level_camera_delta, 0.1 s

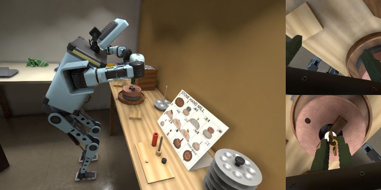R -30 506 1226, 0 100 0, -41 0 -91, 17. L -118 511 1450, 0 100 0, 74 0 -67, 110. Base. Camera 1476, 5 45 89, 99 -11 0

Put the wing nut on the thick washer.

R499502501501499499484 L500500500 B500500500
